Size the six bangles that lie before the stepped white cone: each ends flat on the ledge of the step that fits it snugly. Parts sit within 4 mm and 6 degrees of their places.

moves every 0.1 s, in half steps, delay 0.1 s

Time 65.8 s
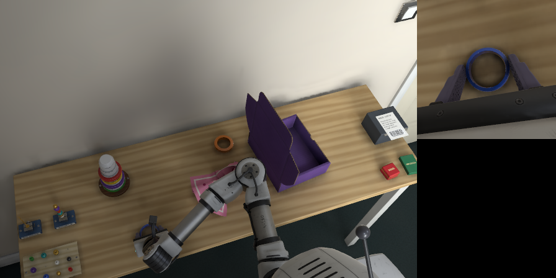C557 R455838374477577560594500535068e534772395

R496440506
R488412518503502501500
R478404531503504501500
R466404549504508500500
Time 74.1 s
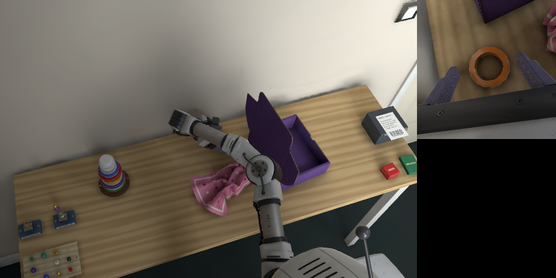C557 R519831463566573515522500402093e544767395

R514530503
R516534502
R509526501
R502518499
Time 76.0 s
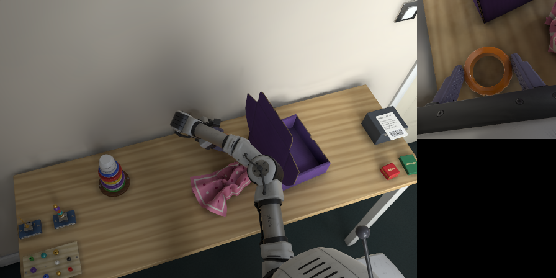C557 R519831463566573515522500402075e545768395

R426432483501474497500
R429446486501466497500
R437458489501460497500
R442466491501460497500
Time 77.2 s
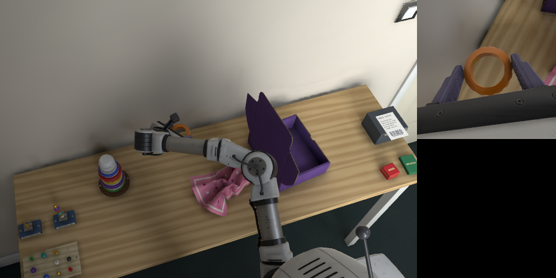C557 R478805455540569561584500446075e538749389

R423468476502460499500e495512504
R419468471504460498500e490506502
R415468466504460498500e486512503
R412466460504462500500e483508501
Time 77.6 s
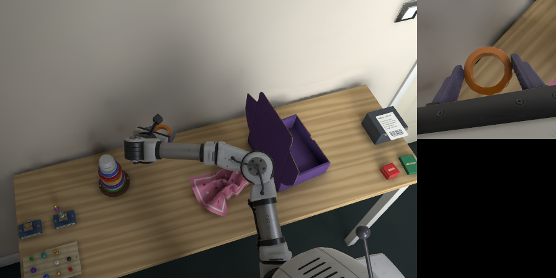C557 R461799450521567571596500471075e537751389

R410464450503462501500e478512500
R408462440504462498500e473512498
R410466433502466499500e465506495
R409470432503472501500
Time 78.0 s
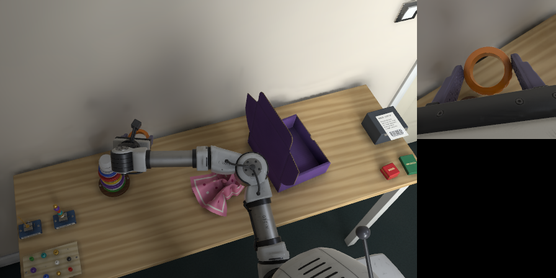C557 R442791439502565576600500498075e532754389

R408484434503480501500
R410502440502488499500
R425514455
R445518471
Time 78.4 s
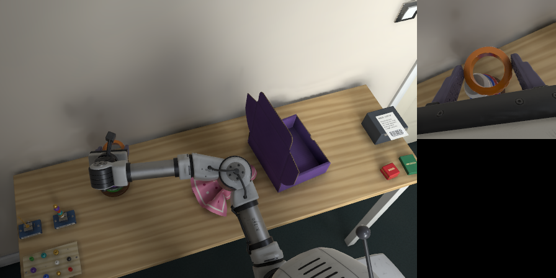C557 R424789426492565576599499511075e520754386

R471512486
hold
hold
hold
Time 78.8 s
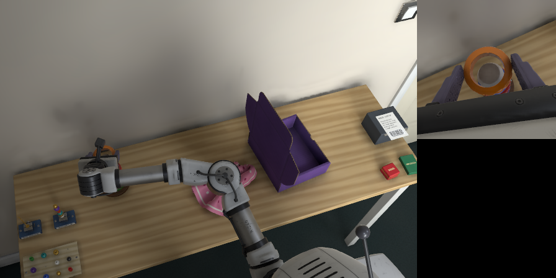C557 R418791423492564576599499511075e512755383

R500510500
R498522501
R500528500
R499524498
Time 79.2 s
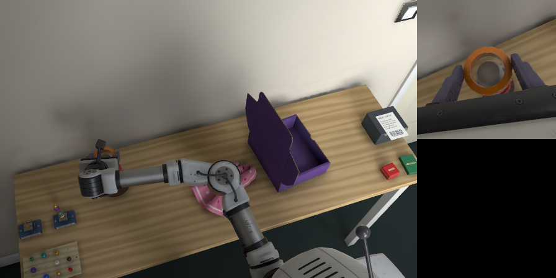C557 R418794423492565576599499511075e513756384

R501516497
R500512500
R500508504
R499506507498500501500
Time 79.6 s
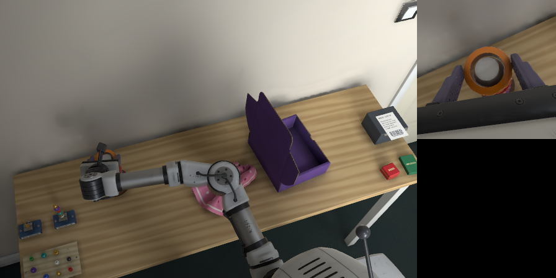C557 R418798423492565576599500511075e513758384

R500506504489500500500
R500512504482500499500
R501518502487500499500
R500520500
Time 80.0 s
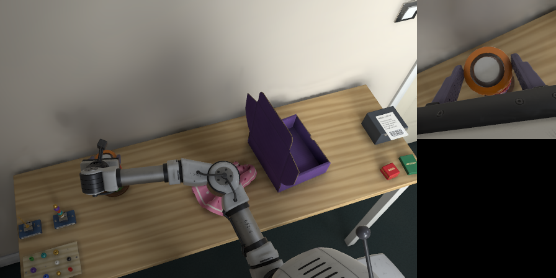C557 R418799423492571570599500511075e512759385

R500522500
R500522500
R500518500
R500510500
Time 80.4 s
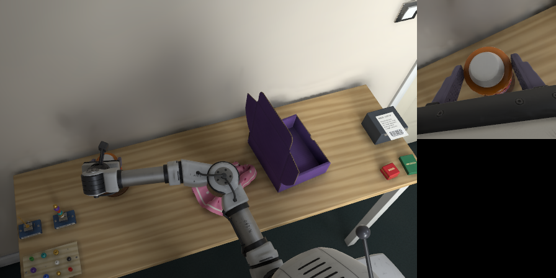C557 R418804423492571570599500511075e512762385

hold
R500504500
hold
hold
R500500500
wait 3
R500500500500500500518
hold
hold
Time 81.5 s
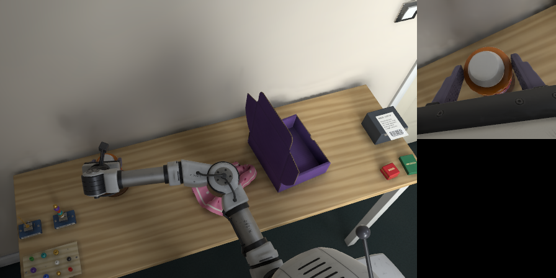C557 R418804423492571570599500511075e512762386

hold
hold
hold
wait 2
R504496472
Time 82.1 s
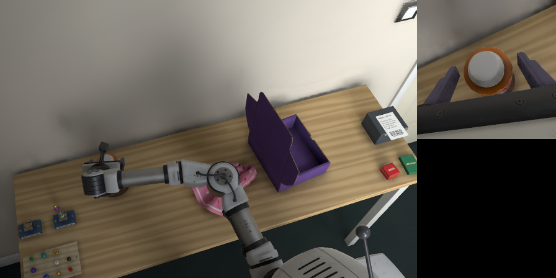C557 R418804423492571570599500511093e512762386

R506490441500500500504
R508478414
R510466403500500500512
R511454400
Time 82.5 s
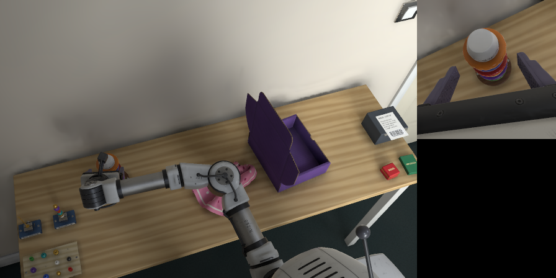C557 R420801411492571570599500511093e513760385

R511448407499500498515
R510452424
R506462446
R504480472
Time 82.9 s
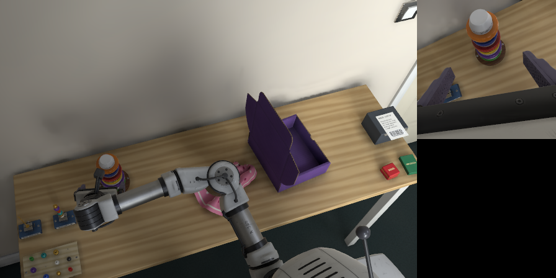C557 R422791393492571570599500511110e511753382

hold
R500500500
R500500500
hold
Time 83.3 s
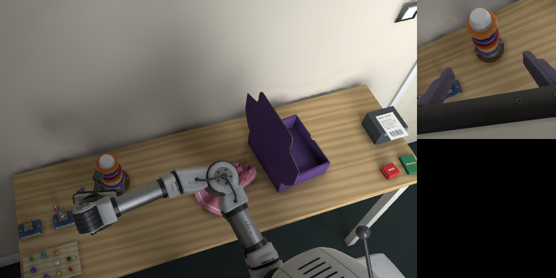C557 R422790391493571570599499511110e510752381

hold
hold
hold
hold
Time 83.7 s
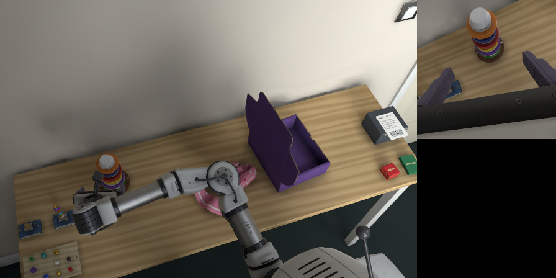C557 R422790391493571570599499511110e510752381

hold
hold
hold
hold
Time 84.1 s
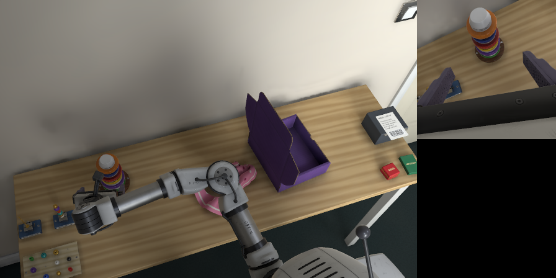C557 R422790391493571570599499511110e510752381

done
